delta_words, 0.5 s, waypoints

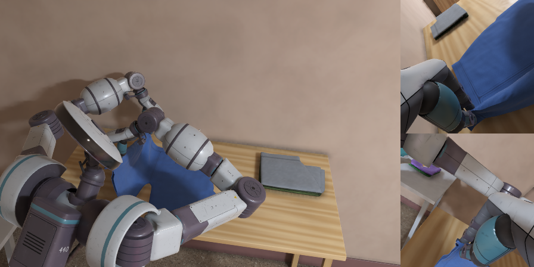R -293 1010 1439, -19 98 3, -97 -19 16, 0, tips 20 45 154, 29 63 155, 6 61 153. L -183 1105 1850, -16 99 2, -97 -16 17, 0, tips 22 -43 154, 28 -65 155, 6 -62 154. Base. Camera 1224, 3 52 86, 100 -5 0

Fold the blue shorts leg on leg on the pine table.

R right 42 up 21 near 8 tipleft 2t504531488i500478490m500494497 L right 22 up 13 near 4 tipaway 1 tipleft 2t503468487i500522491m500508496 B500500500
